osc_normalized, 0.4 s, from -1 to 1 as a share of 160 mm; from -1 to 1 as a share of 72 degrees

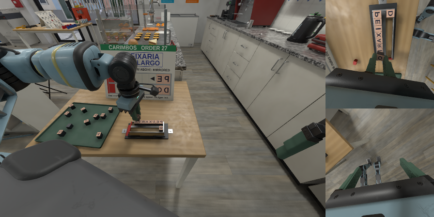R 400 -220 215, 0 0 -100, 0 -100 0, 110. L 441 257 94, 1 1 -100, -99 -12 -1, 19. Base. Camera 211 33 441, 64 29 -71, 41 -91 0

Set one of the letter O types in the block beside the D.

[0.000, 0.000, 0.000, 0.000, 0.000, 0.000, -1.00, 0.009, -0.447, -0.010, 0.003, 0.005, 0.184, 0.76, 0.000, 0.000, 0.000]
